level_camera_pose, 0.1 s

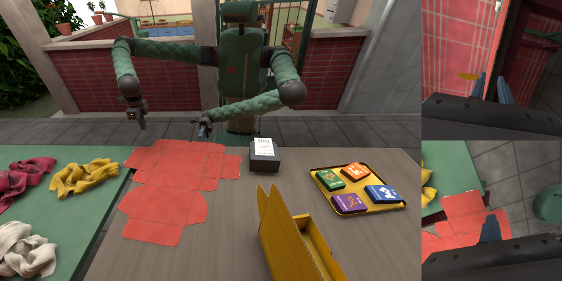R -361 521 766, 0 100 0, 19 0 98, 0. L -91 634 796, -19 0 -98, 0 100 0, 26. Base. Camera 635, -4 63 77, 100 6 0
R410630442500600500519500598000 L477659449481500402500600500026 B500500500

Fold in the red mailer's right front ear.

L477659444481500402500600500026
